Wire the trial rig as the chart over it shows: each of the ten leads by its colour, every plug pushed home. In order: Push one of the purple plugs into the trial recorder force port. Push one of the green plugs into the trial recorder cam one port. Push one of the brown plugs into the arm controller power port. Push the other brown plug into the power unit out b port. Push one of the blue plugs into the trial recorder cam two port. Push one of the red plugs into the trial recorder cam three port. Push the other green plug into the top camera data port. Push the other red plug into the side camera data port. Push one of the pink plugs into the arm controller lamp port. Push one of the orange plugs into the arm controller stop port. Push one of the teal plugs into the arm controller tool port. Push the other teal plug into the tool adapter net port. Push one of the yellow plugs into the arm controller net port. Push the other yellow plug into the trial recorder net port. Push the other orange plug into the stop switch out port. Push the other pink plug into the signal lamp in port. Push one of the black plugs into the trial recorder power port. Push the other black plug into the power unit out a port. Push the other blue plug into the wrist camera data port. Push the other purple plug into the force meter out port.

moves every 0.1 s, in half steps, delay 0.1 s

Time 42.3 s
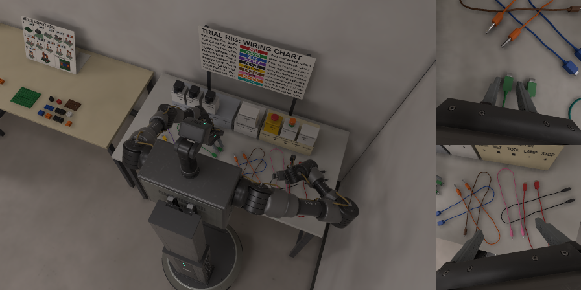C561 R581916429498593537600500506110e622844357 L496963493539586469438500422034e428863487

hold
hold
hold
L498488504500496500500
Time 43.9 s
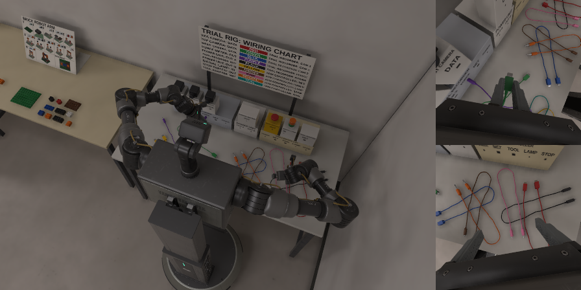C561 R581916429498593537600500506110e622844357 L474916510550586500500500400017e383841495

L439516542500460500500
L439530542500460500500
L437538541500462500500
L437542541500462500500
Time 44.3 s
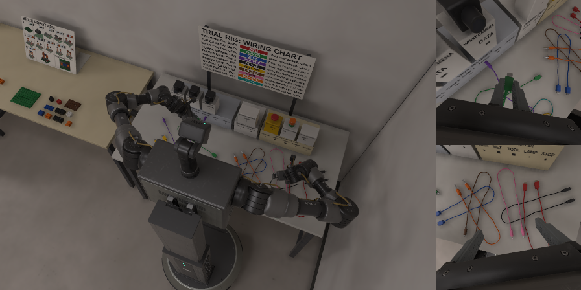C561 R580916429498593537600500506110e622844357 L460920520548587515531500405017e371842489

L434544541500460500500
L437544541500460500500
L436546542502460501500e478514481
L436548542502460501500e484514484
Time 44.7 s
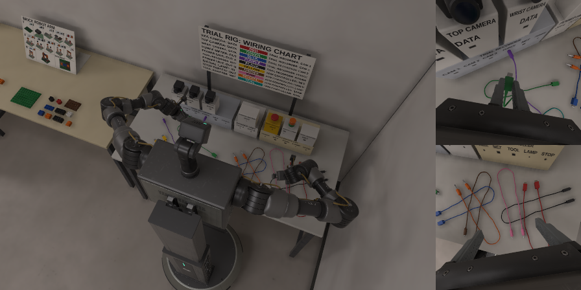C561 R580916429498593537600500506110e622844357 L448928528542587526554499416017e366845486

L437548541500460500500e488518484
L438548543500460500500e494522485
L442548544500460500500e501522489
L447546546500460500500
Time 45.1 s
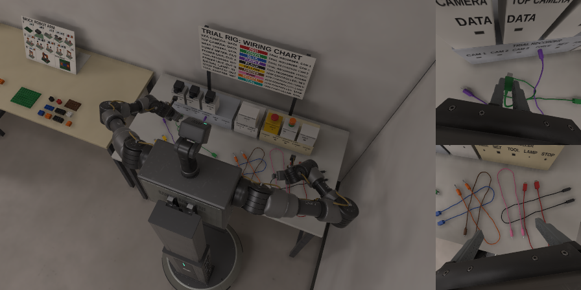C561 R580916429498593537600500506110e622844357 L436938537533587537575500434017e364849483

L453544552502460501500
L465540552502464501500
L478534549502468501500
L491524541500478500500
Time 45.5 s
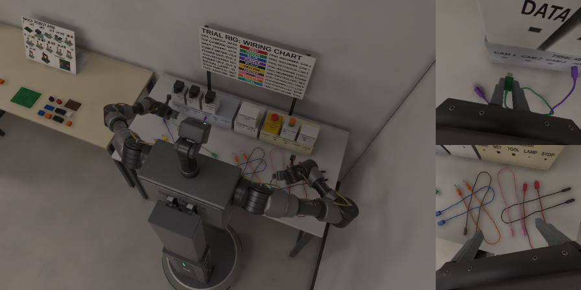C561 R580916429498593537600500506110e622844357 L427947547522587545590500456017e367854482

L502510533
L505502523
hold
hold
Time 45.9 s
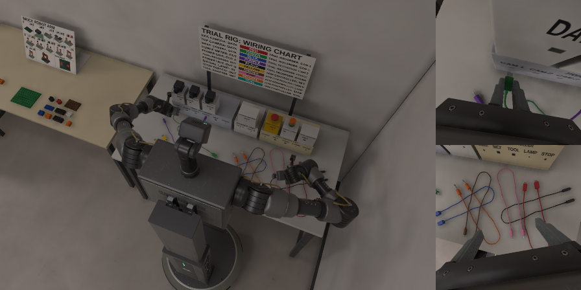C561 R581916430498593537600500506110e622844357 L427950553519587546593500463017e374857484

L500498500
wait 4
L501500498
hold
hold
hold
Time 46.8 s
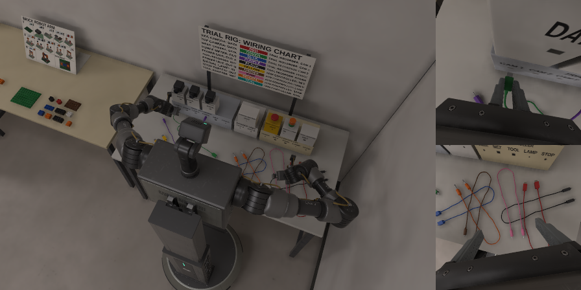C561 R580916429498593537600500506110e622844357 L427949553519587546593500463017e374857484

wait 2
L501500507
L502500513
L505500516
L506500515
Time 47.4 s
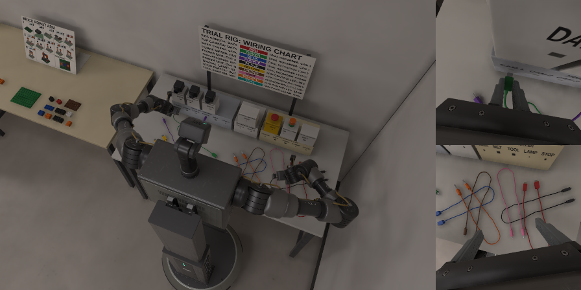C561 R580916429498593537600500506110e622844357 L427949554519587546593500463017e375857484

L505500516
L507498517
L507498520
L509498525
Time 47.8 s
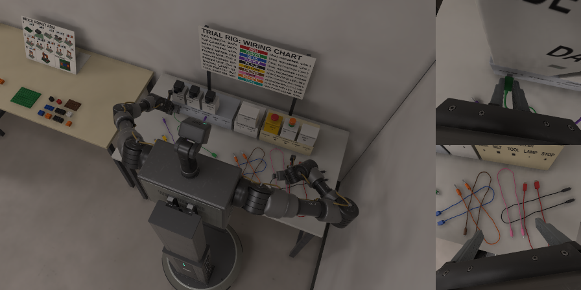C561 R580916429498593537600500506110e622844357 L428950557519587545593500463017e379858486

L508498523503498499500
hold
hold
hold
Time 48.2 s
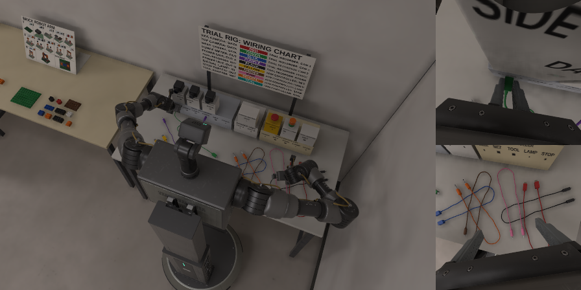C561 R580916429498593537600500506110e622844357 L429950558518588545593500463017e380858487

L502498505
L499498497
L498498495
hold
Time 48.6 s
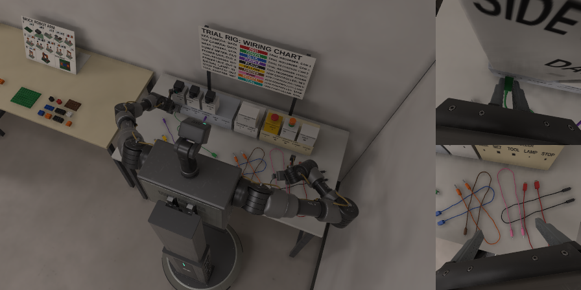C561 R580916430498593537600500506110e622844357 L429950558518587546593500463017e378858486

hold
L499498497500500500515
L499498497500500500513
hold
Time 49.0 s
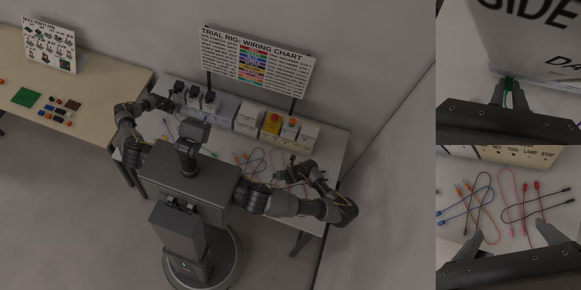C561 R581916430498593537600500506110e622844357 L429950558518587547593500464028e378858486

hold
L499498497
L496482482500502500500e476482498
L494464465500506500500
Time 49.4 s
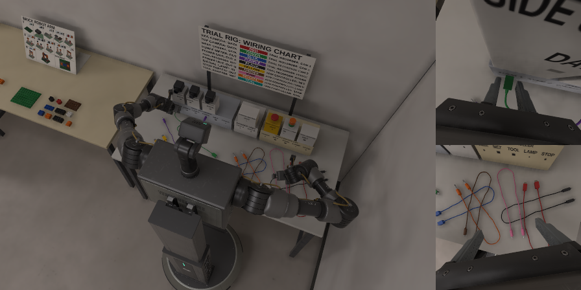C561 R580916429498593537600500506110e622844357 L428949558518587547593500464032e378858486

L501452448500518500500
L513454434500532500500
L526462432500540500500
L535476435500542500500
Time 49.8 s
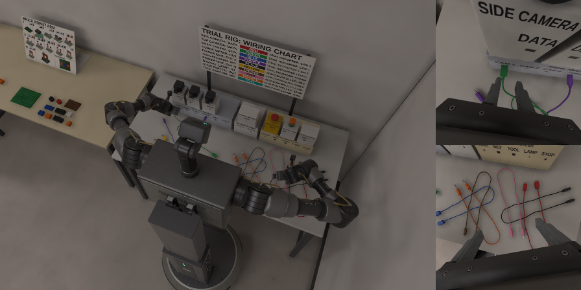C561 R580916429498593537600500506110e622844357 L429940546525586544586500450030e365851483

L542486441498542499500
L546492441498542499500
L544496440500540500500
L544498440500540500500
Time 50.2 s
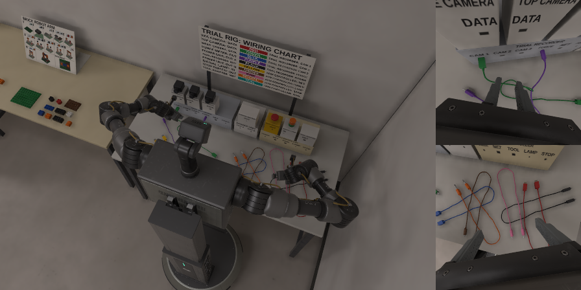C561 R581916429498593537600500506110e622844357 L437937535536587535570500429030e363849482

L546498441500540500500e509494509
L548498442500540500500
L548500442500540500500
L546502441498540499500
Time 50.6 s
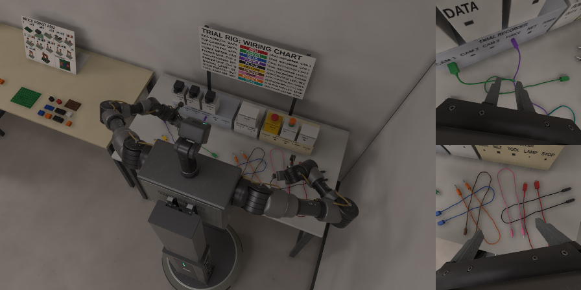C561 R580916429498593537600500506110e622844357 L446937523544586524547501412030e364849483

L549500440498542499500
L547500439500542500500
L546502441500540500500
L544502440500540500500
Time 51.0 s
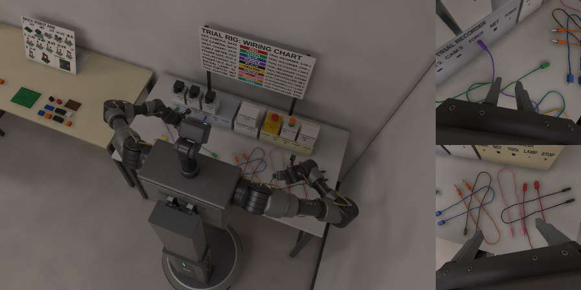C561 R580916429498593537600500506110e622844357 L457937509550586509517500401030e370850486

L544502440500540500500
L544502440499540502500
L544502440499540502500
L543500442500540500500e547500519
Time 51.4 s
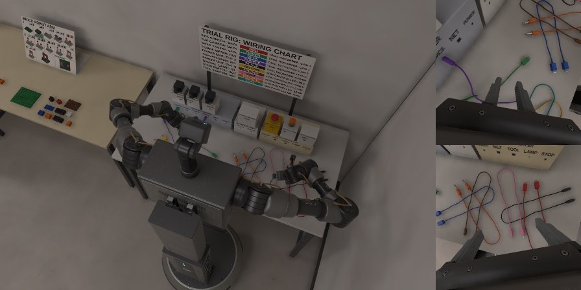C561 R580916429498593537600500506110e622844357 L466937497549587494488500401030e378852489

L543500442500540500500e550498521
L543500442500540500500
L542502441498540499500
L542502441498540499500
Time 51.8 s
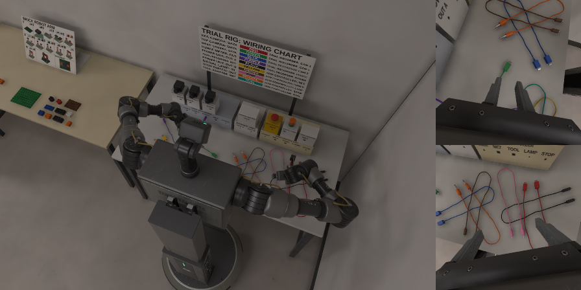C561 R580916429498593537600500506110e622844357 L474938486547587482464501407030e386852492

L541502442500540500500
L541500442500540500500
L541500442500540500500
L540500444499540502500
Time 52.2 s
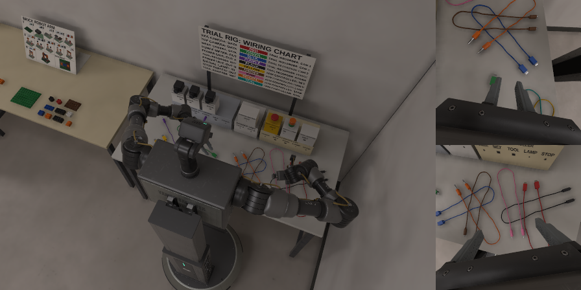C561 R580916429498593537600500506110e622844357 L482938474540586469439500421030e398853494

L538500448499540502500
L534500450500540500500
L528502456500536500500
L525500463500530500500
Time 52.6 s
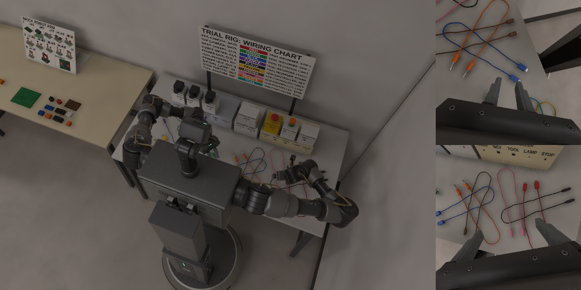C561 R581916429498593537600500506110e622844357 L490938463529586459419500442030e414853495

L514500478500516500500
hold
hold
L500500500500500500500
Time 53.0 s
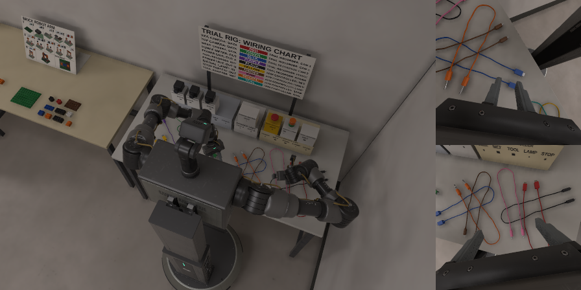C561 R581916429498593537600500506110e622844357 L494938458523586455412500453030e421853494

L500500500
B500500497
B500500487
B500500472
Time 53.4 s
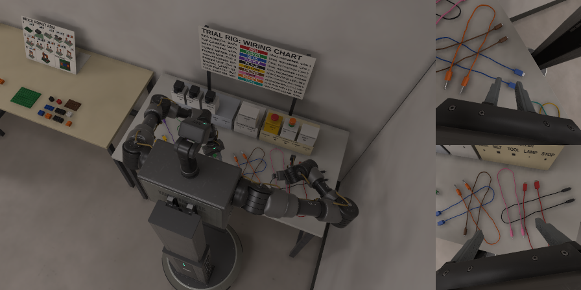C561 R581916429498593537600500506110e622844357 L494938458523586455411500454030e422853494

R502500496 B500500458
L504500497 B500500447
B500500438
B500500432
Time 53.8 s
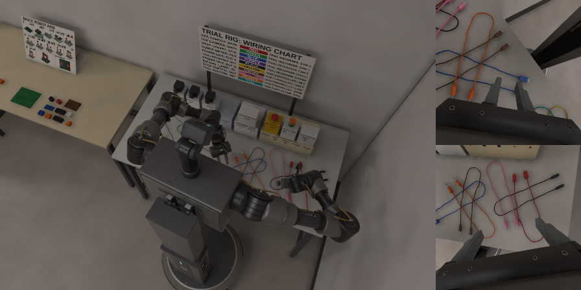C561 R587916415502593537600500494110e619844338 L504938454518586453407500464030e437853499

B500500428
R498498499 B500500429
B500500431
B500500439
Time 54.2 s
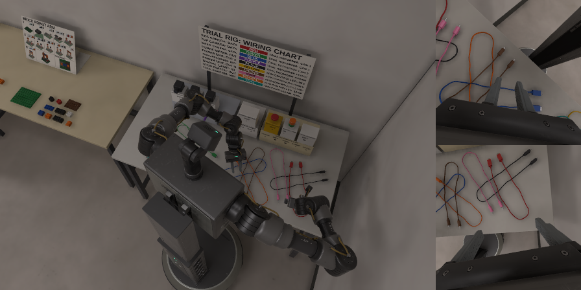C561 R594916388510593536596500473110e609844306 L522938443507586450401500485030e466853501

B500500448
R499500502 B500500459
B500500472
B500500486
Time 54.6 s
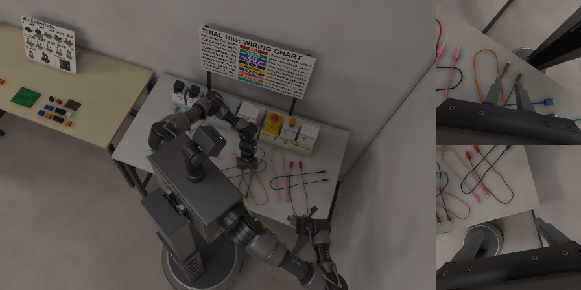C561 R596916366516593534590500457110e597844283 L533938433499587450400500502030e487853500

R500500504 L498500504
hold
hold
hold
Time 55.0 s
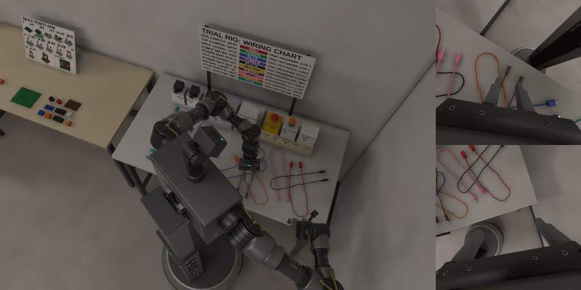C561 R596916363517593533589500455110e595844280 L534938432498586450400500504030e490853499

hold
L497522480500510500500
L495544463500518500500
L495556451500526500500
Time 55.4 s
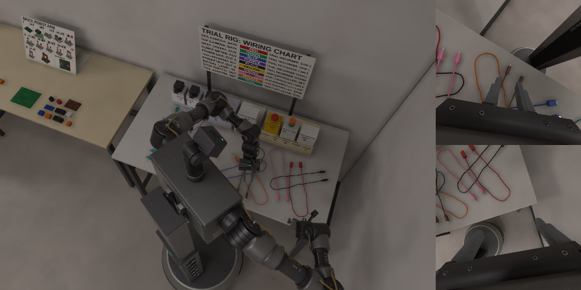C561 R595916363517593533589500455110e595844280 L534941429496586450400500508030e493855495

L497554451501530498500
L501546460501526498500
L505534473502518501500
L504518489
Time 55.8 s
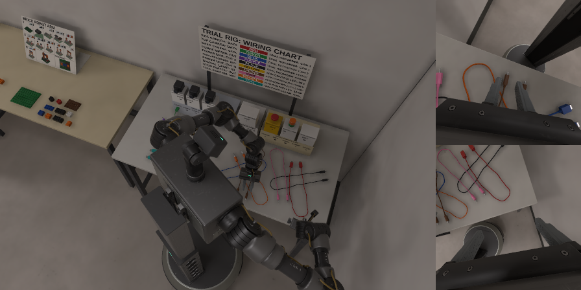C561 R596916363517593533589500455110e595844280 L534952420487586452404500526030e501860484

L500506496500502500500
hold
hold
hold
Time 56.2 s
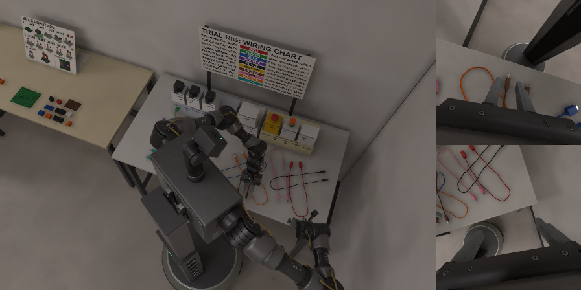C561 R596916364517593533589500455110e595844280 L534953419485586452404500528030e502860483

hold
hold
L496524498500498500500
L493548496500496500500
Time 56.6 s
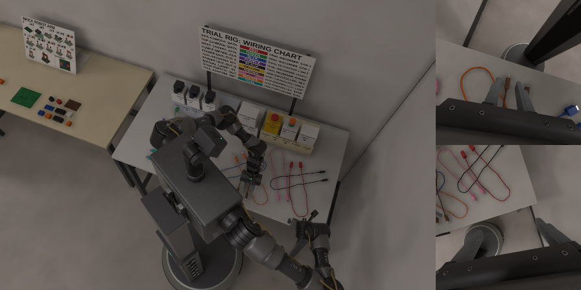C561 R596916363517593533589500455110e595844280 L534953419486587452404500528030e502860483

L493552496500496500500
L498536499
L500522500
L500512500
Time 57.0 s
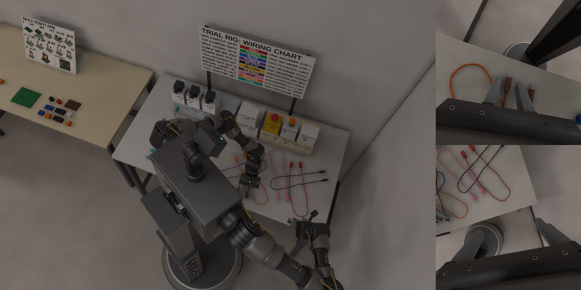C561 R596916363517593533589500455110e595844280 L533963419487586452403500526030e500866479

hold
hold
L498500499501500498470
hold
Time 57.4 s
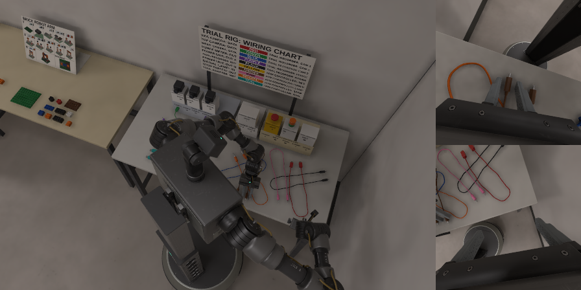C561 R596916363517593533589500455110e595844280 L533964419487587452403500526028e500866479

L500500500
hold
L502496501500498500500
L503476506500494500500
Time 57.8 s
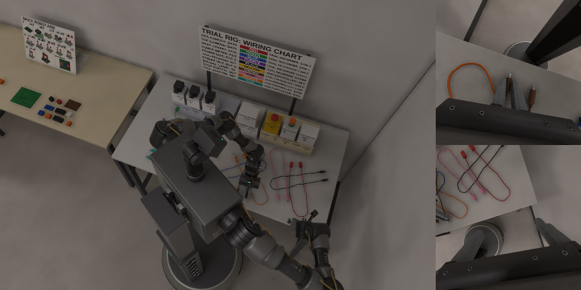C561 R596916363517593533589500455110e595844280 L533964419487587452403500526012e500866479

L505452512500486500500
L508428518500474500500
L508412523499466502500e466464566
L512400527497462501500e463458568
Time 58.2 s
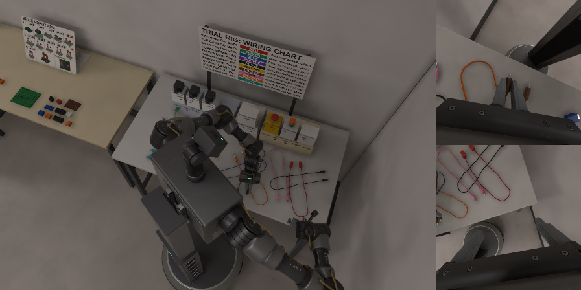C561 R596916363516593533589500455110e595844280 L535953421494587451401500513012e497863486

L513398530497460501500e460456565
L515398531500460500500
L517396532500460500500
L515398531499460502500
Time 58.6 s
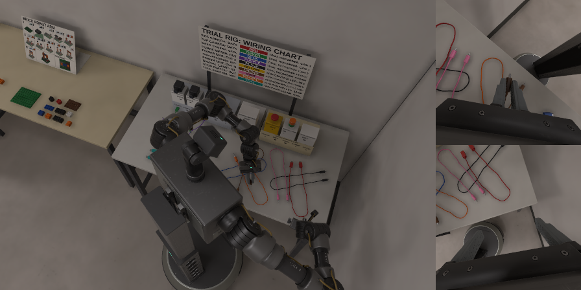C561 R596916363517593533589500455110e595844280 L538931428508587451401500484012e489854499

L514408533499460502500
L516432534500460500500
L514460533500464500500
L509484521498476499500
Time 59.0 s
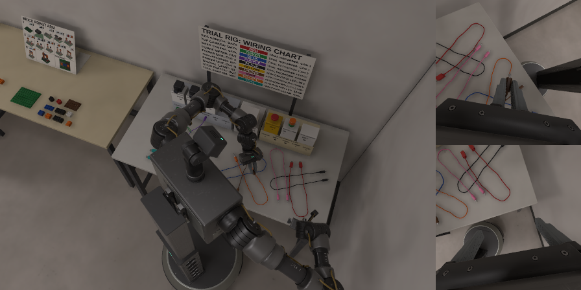C561 R596916363517593533589500455110e595844280 L541915434521587455410500457012e483846507

hold
hold
L500500500
hold
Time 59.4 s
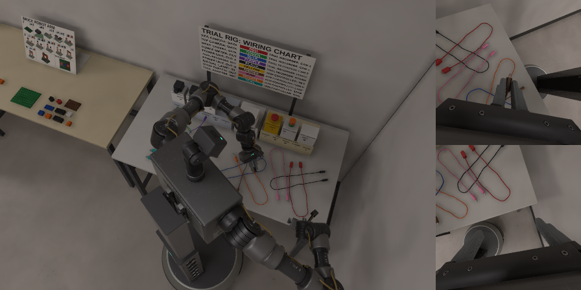C561 R596916363517593533589500455110e595844280 L542914436525586456413500450012e481846509

L502500508502492501500
L508502523500476500500
L512506532500464500500
L515510535500460500500
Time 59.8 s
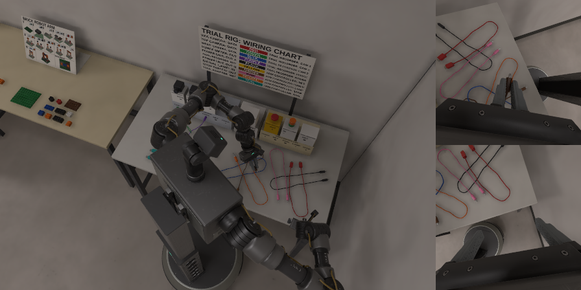C561 R596916363517593533589500455110e595844280 L543914439529587460419500441012e480846509

L515512535500460500500e481508506
L514516537500460500500e481508506
L514518537500460500500
L514520537500460500500
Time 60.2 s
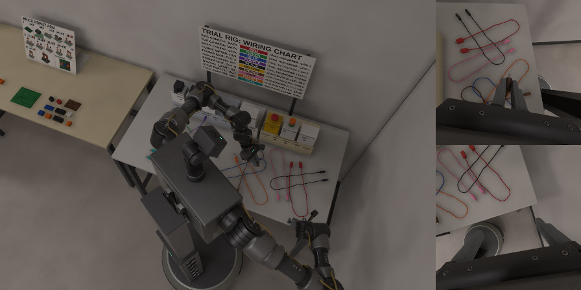C561 R596916363517593533589500455110e595844280 L546917447539587469439500421012e475848511

L514520537500460500500
L513520539501458498500
L513520539501458498500
L511520538500460500500
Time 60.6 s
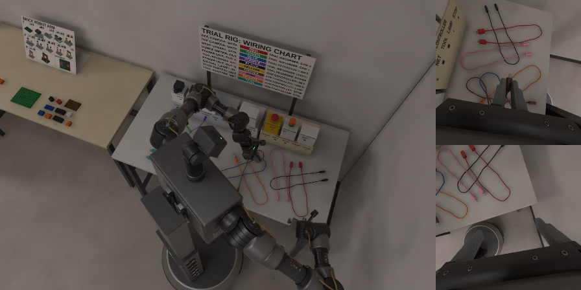C561 R596916363517593533589500455110e595844280 L549921454547587482464500407012e472852510

L512520536500460500500
L512520536500460500500
L511520538500460500500
L510520540500460500500e508510490
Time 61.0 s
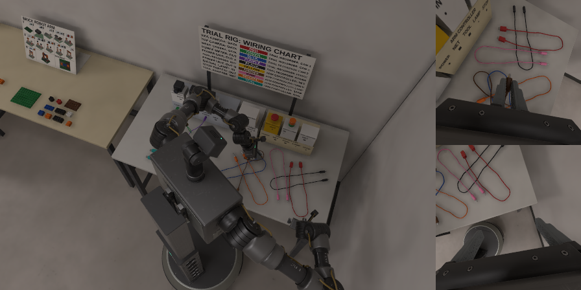C561 R596916363517593533589500455110e595844280 L552926463550587497495499400012e471856508

L508522539502460501500e510510490
L509520537503460499500e512514486
L510520535501460498500e512516486
L509520537500460500500
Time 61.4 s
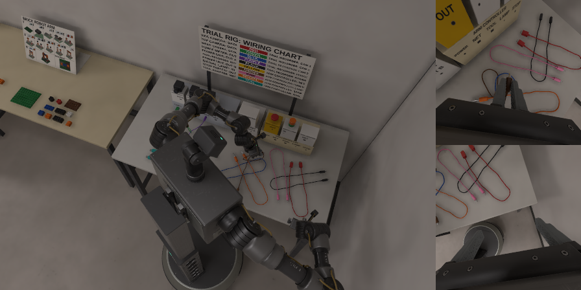C561 R596916363517593533589500455110e595844280 L554930471549586512524500403012e474859506

L508522539500460500500
L508522539500460500500
L507520538500460500500
L508520536500460500500
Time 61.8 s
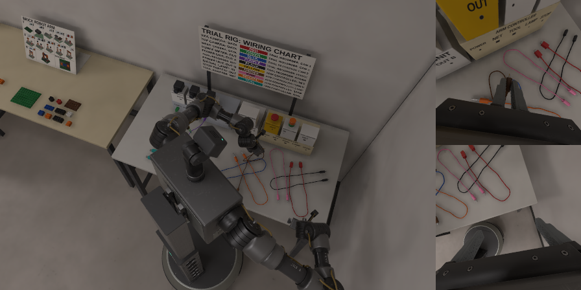C561 R596916363517593533589500455110e595844280 L556934478544587523548500412012e476862503

L508522536502460501500
L509524537502460501500
L509526537500460500500e526512473
L508528536500460500500e527510471
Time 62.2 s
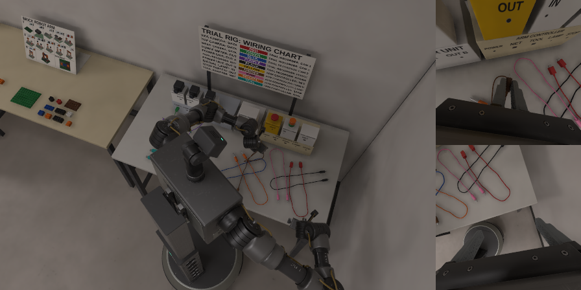C561 R596916363517593533589500455110e595844280 L558940486534587536573500432012e481866496

L509530537500460500500e528512470
L509536537500460500500e527516467
L509538537501462498500e528512470
L510534535501470498500
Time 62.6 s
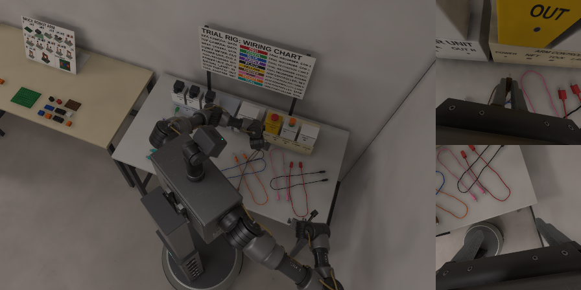C561 R596916363517593533589500455110e595844280 L559946493524587543588500452012e486868492

L509524534500480500500
L509510530500490500500
L506502522
L503498511
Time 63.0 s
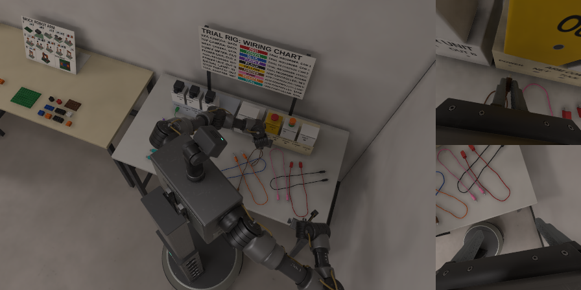C561 R596916363517593533589500455110e595844280 L562950500518587546593500464012e490868488

hold
hold
L500500500
hold
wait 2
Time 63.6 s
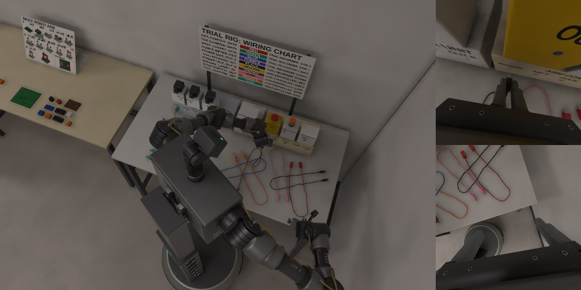C561 R596916363517593533589500455110e595844280 L562950501518587546593500464012e490868488

L498500508
L497500514
L499500518
L503500515
L507500517
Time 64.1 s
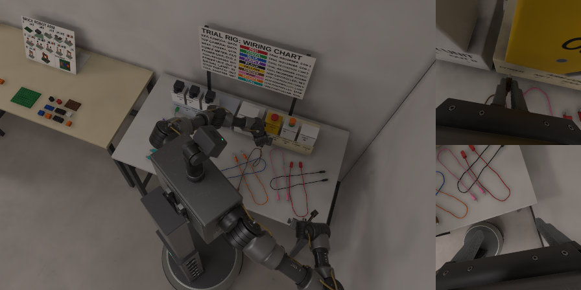C561 R596916363517593533589500455110e595844280 L562950503518587546593500464012e490867489

L507500517
L509500521
L509500525
hold
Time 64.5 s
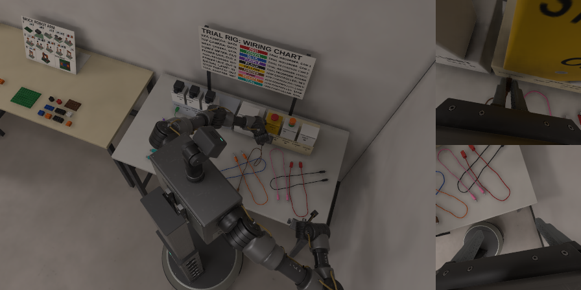C561 R595916363517593533589500455110e595844280 L563950505518587545593500463012e491866489

L505500516
hold
hold
L502500505
L498500499
